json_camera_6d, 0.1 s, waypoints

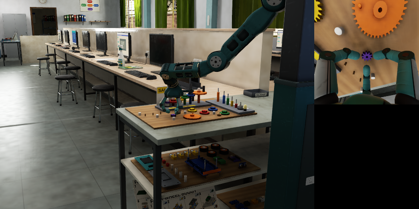R 87 47 1677, 0 97 24, -53 20 -83, 36, tips 0 -27 137, 23 13 136, -23 13 136. Base. Camera 1241, 0 -97 -24
{"arm": {"position": [0.087, 0.047, 1.677], "rotation": [0.850, 0.126, -0.512, -0.527, 0.203, -0.825], "gripper": 0.036, "thumb": [0.000, -0.027, 0.137], "index": [0.023, 0.013, 0.136], "middle": [-0.023, 0.013, 0.136]}, "base": [0.000, 0.000, 0.000]}

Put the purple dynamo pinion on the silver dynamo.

{"arm": {"position": [0.088, 0.065, 1.680], "rotation": [0.847, 0.123, -0.517, -0.531, 0.207, -0.822], "gripper": 0.027, "thumb": [0.000, -0.022, 0.137], "index": [0.019, 0.011, 0.136], "middle": [-0.019, 0.011, 0.136]}, "base": [0.000, 0.000, 0.000]}
